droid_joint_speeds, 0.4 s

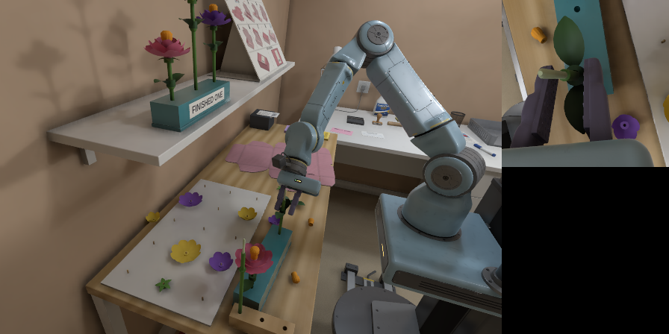R joints 30 45 58 126 40 12 64, 469 226 127, 9 72 -69, 99 -11 1, 24. Torso joints 481. Base. Camera 390 753 535, 25 -83 -50, -95 -32 6

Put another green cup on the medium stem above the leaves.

[0.11, -0.14, -0.01, 0.00, -0.07, 0.21, -0.03, 0.67, 0.000, 0.000, 0.000, 0.000]
